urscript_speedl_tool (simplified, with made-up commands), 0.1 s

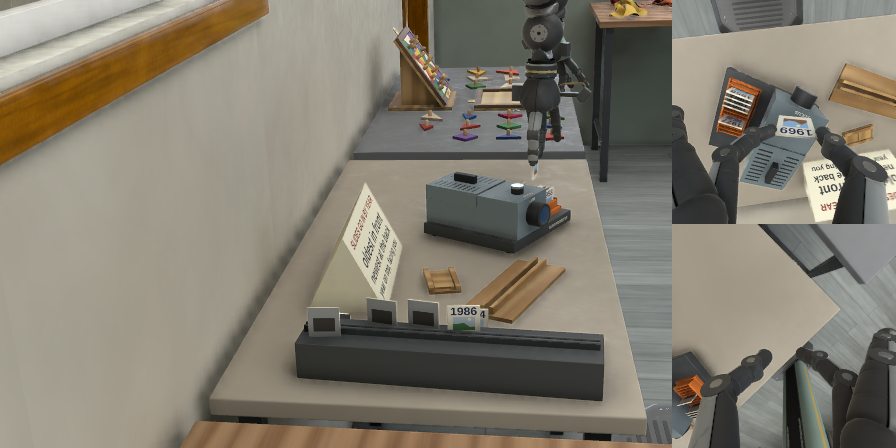R 486 511 2256, 0 100 0, 83 0 56, 27, tips 0 -23 145, 23 99 132, 0 21 147, -23 103 129. L 367 521 1804, -4 100 -7, -35 -8 -93, 43, tips 0 46 145, 23 -103 128, 0 -16 146, -23 -103 128. Base. Camera 702, -2 34 94, 100 6 0

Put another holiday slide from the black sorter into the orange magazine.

right: speedl(in_tool([0.000, 0.000, 0.000, 0.00, 0.00, 0.00]), a=5)
right: rq_move(200)
right: set_thumb([0.000, 0.000, 0.000])
right: set_index([0.000, 0.000, 0.000])
right: set_middle([0.000, 0.000, 0.000])
right: set_ring([0.000, 0.000, 0.000])
left: speedl(in_tool([-0.085, -0.239, -0.021, -0.15, -0.05, 0.76]), a=5)
left: rq_move(197)
left: set_thumb([0.000, 0.000, 0.000])
left: set_index([0.000, 0.000, 0.000])
left: set_middle([0.000, 0.000, 0.000])
left: set_ring([0.000, 0.000, 0.000])
set_base([0.000, 0.000, 0.00])
